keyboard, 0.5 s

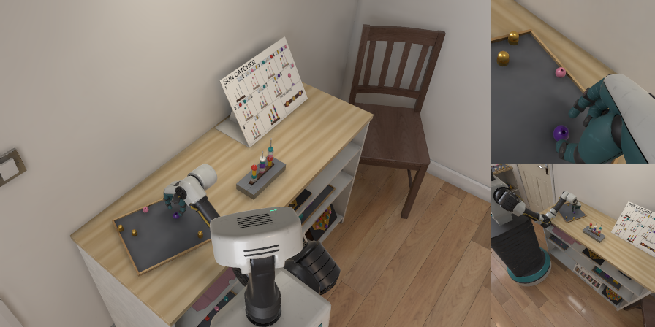R -239 1211 952, -8 99 -11, -81 0 58, 19, tips 15 23 124, 15 70 126, 7 44 74, -10 40 66, -21 39 60. Base. Camera 2063, 0 72 70, 100 0 0

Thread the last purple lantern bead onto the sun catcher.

> d1 f7 w2 x1
